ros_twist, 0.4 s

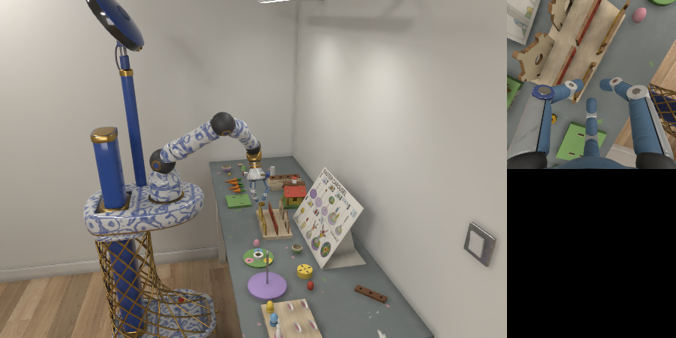R 492 9 119, 3 -34 -94, -100 7 -6, 30, tips 0 -23 147, 20 11 147, -20 11 147. Base. Camera 147 -1571 953, 18 90 -39, 98 -20 -1

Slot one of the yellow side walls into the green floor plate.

twist: {linear: {x: 0.003, y: 0.000, z: -0.012}, angular: {x: 0.00, y: 0.00, z: 0.00}}
gripper: {position: 0.030}
thumb: {thumb_x: 0.000, thumb_y: 0.000, thumb_z: 0.000}
index: {index_x: 0.000, index_y: 0.000, index_z: 0.000}
middle: {middle_x: 0.000, middle_y: 0.000, middle_z: 0.000}
cmd_vel: {linear: {x: 0.000, y: 0.000}, angular: {z: 0.000}}
